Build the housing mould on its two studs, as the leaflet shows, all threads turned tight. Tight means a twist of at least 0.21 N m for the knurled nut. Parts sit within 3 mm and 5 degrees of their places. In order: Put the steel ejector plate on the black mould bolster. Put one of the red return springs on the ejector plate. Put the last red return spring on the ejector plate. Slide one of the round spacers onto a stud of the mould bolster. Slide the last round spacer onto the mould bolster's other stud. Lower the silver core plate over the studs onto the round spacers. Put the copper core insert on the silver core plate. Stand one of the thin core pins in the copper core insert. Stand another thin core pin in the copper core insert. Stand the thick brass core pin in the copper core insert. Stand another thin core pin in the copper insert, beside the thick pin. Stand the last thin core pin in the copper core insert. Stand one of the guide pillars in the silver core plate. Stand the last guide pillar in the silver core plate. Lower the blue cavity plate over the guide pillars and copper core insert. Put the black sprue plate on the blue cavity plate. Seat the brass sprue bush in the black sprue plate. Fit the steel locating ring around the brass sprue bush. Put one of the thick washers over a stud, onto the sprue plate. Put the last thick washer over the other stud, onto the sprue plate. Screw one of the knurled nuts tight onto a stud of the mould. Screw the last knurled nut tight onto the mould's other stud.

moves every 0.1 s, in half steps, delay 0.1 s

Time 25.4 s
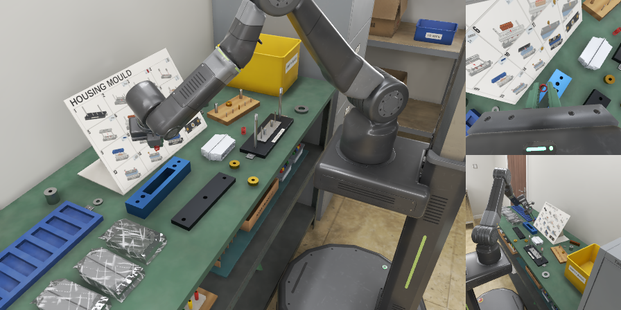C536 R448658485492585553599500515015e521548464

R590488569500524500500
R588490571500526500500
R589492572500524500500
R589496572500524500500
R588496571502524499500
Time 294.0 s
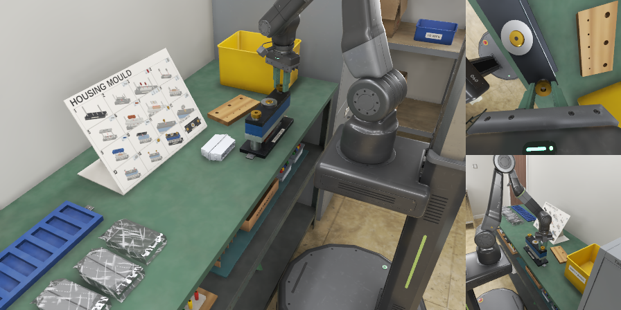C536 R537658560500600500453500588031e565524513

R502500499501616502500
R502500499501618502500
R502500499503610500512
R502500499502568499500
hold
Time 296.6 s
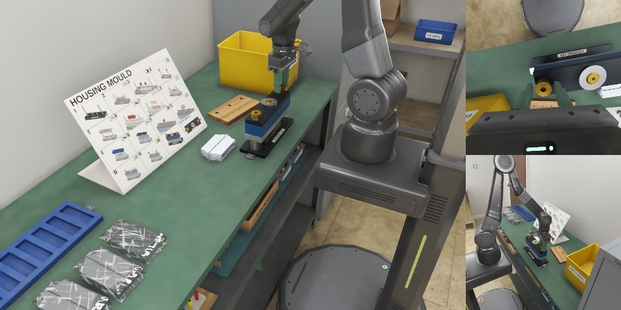C536 R537658560500600500465500406043e565524513

R502500499500384500500
R502500499500382500500
R499500498502382499500
R499500498502384499500
R502498499500384500500
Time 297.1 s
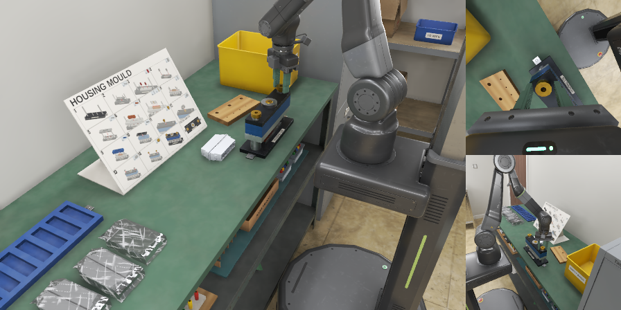C536 R537658560500600501569500427043e564524513

R502498499500384500500
R502498499500384500500
R502500499499382498500
R500500500499382498500
R500500500500392500460
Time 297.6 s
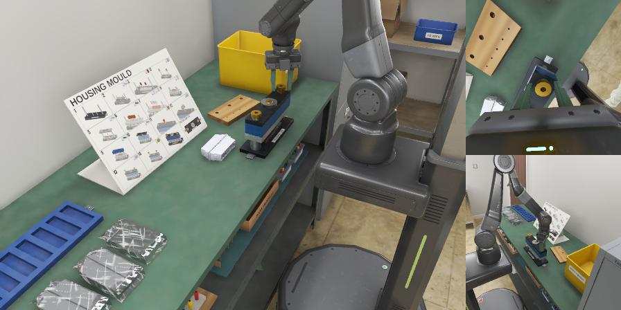C536 R537658560501600500595499530043e564524513

R502498499500434500460
R502498499500476500460
hold
R500500497500500500468
hold
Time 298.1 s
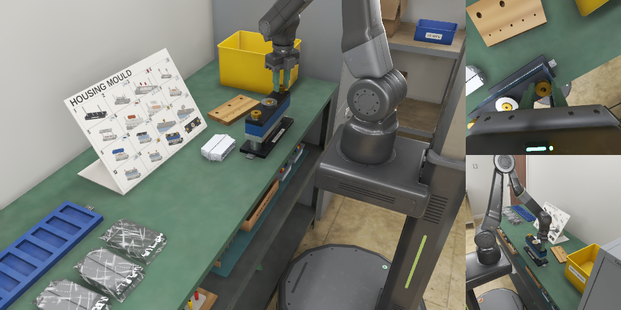C536 R537658560500600500582499557031e564524513

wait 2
R502500499501550502500
R502500499501600502500
R502500499500616500500
R502500499500616500500
R502500499500616500500
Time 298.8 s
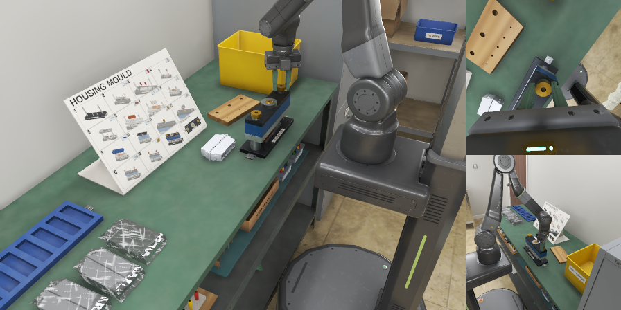C536 R537658560500600501600500490031e565524513

R500500497501618502500
R500500497501618502500
R500500497501616502500
R500500500501616502500
R500500500501618502500
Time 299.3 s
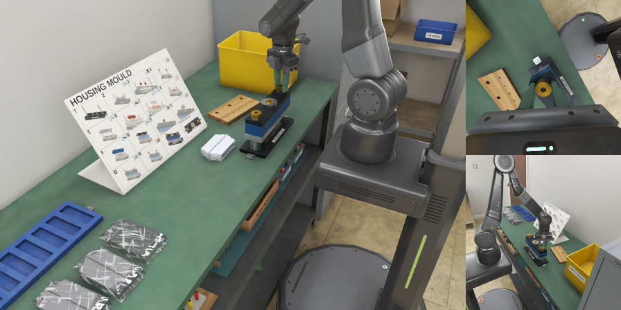C536 R537658560501600501535500406031e564524513

R500500500501618502500
R500500500501616502500
R500500500501616502500
R500500500501618502500
R500500500503618500500
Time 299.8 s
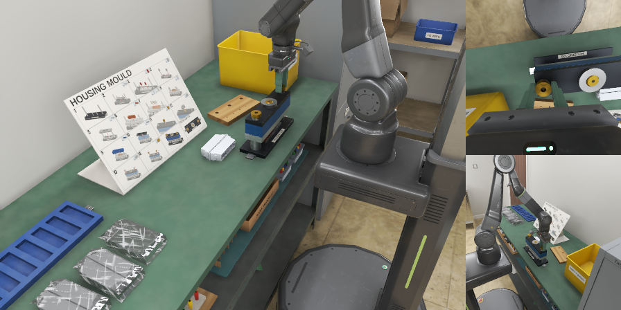C536 R537658560500600500431500427031e564524513

R500500500502616499500
R500500500500616500500
R500500500501618502500
R500500500503618500500
R502500499500616500500
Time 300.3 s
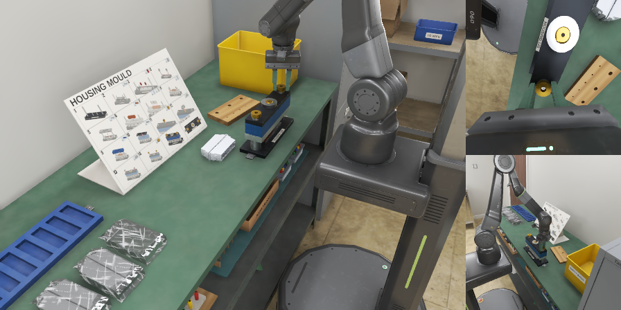C536 R537658560500600500405500530031e564524513

R502500499500616500500
R502500499501616502500
R502500499501618502500
R502500499501618502500
R502500499501616502500
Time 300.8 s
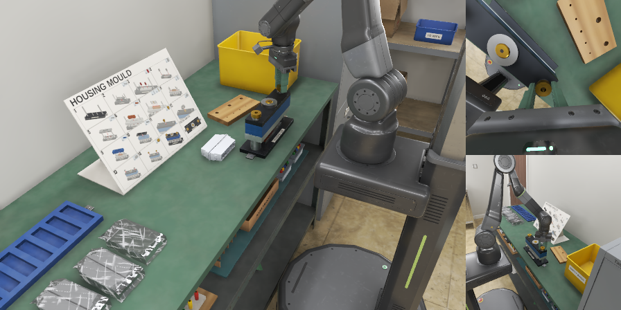C536 R537658560500600500485500599031e564524513

R502500499503608500512
R502500499502568499500
R502500499500524500500
hold
hold
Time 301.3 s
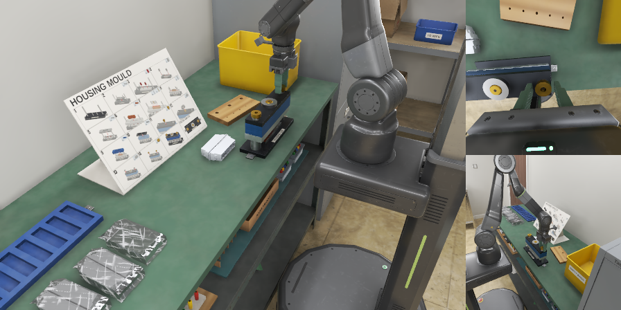C536 R537658560500600500547500588043e564524513

hold
R499498498500452500500
R500498500500404500500
R502500499500388500500
R502500499500388500500
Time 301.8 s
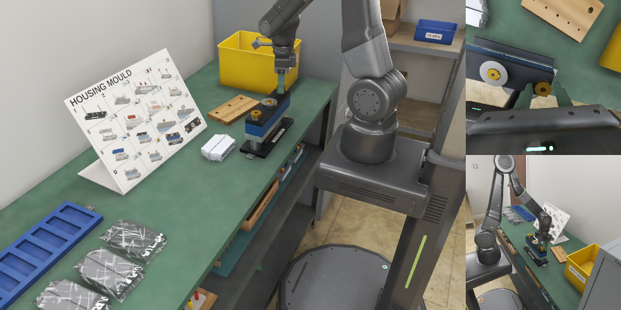C536 R537658560500600500491500600043e564524513

R500500500500388500500
R500498500500386500500
R500498497500386500500
R500498497500388500500
R502500499500388500500
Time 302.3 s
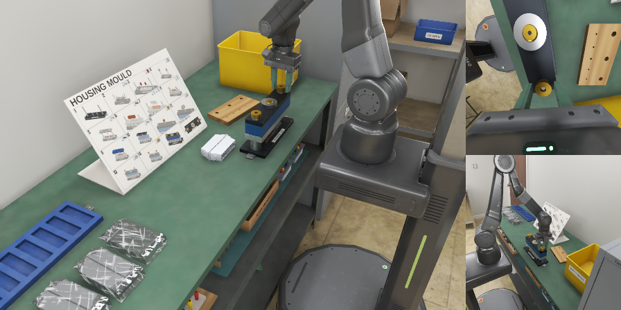C536 R537658560500600500408500539043e564524513

R502500499500388500500
R502500499500388500500
R500500500502386499500
R500500500500386497500
R500498497499396498460
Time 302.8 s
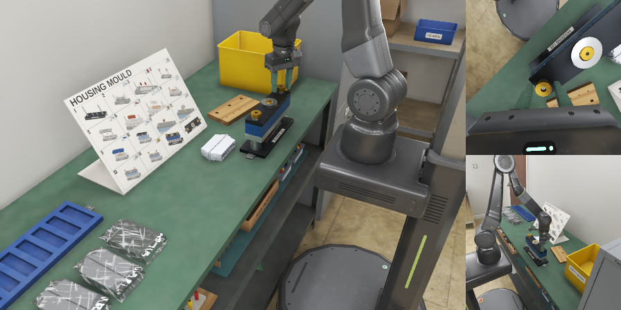C536 R537658560500600501422501438043e564524513

R502498499500436500460
R502498499500478500460
R502500499500496500461
hold
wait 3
R500500500500546500500
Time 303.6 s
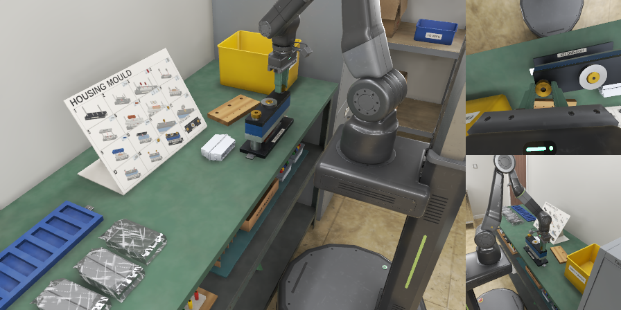C536 R537658560500600501443501418031e564524513

R500500500500590500500
R500500500500604500500
R500500500501606502500
R500500500501606502500
R500500500501606502500
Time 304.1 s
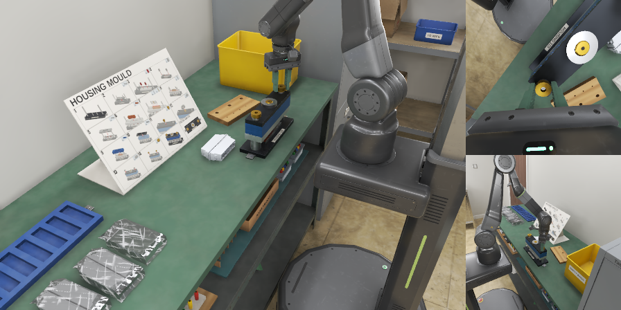C536 R537658560501600500401501488031e564524513

R500500500501606502500
R500500500501604502500
R500500500501590502500
R502500499501576502500
R502500499503570500500
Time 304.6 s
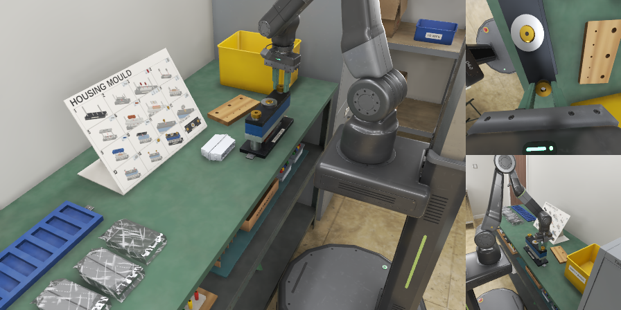C536 R537658560501600500431500572031e564525513

R502500499503568500500
R502500499501568502500
R502500499501564502500
R502500499503542500500
hold
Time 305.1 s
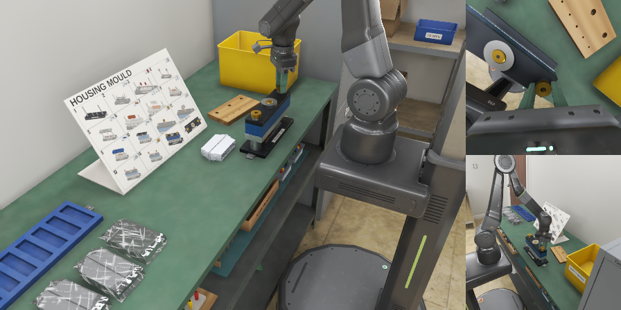C536 R537658560500600500483500599031e564524513

R502500499500506500500
hold
hold
R502500499500504500515
hold
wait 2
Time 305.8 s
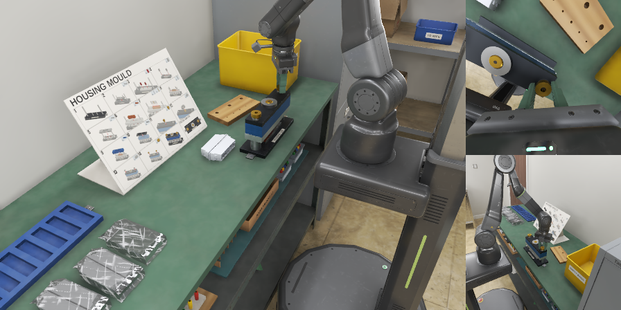C536 R537658560500600501486499599044e564524513

R500498500500502500500
hold
hold
R502490499
R500476497500500500534
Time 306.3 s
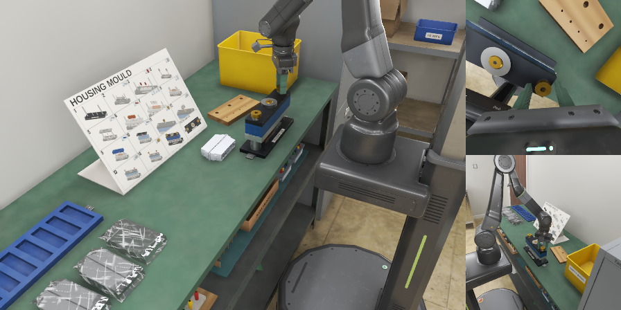C536 R537657560500600501487500599046e565524512

R500454497
R502434499
R502416499
R500406500
R500412497
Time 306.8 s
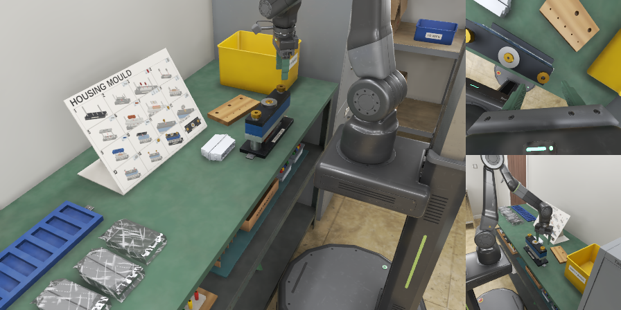C536 R537638560500600501487499599080e577520501

R500426497
R500448500
R500468500
hold
R500496500
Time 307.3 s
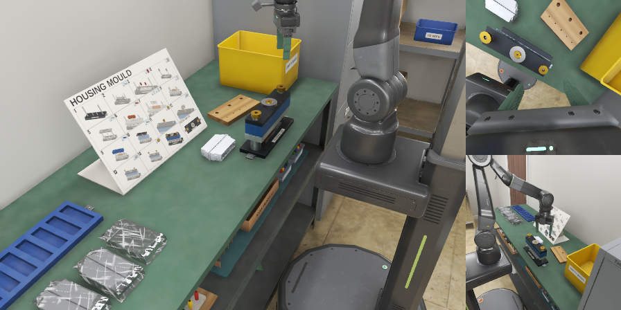C536 R537626560500600501487500599080e583518496

R500500500
hold
hold
hold
hold
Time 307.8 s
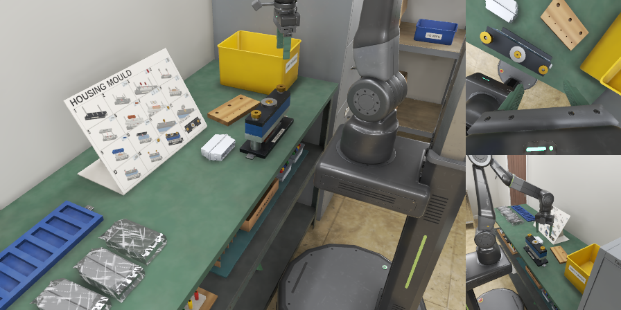C536 R537626560500600500487500599080e583518496

hold
hold
hold
hold
hold
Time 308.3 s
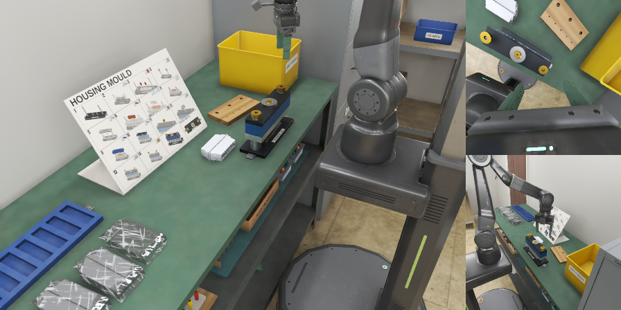C536 R537626560500600500487500599080e583518496

done
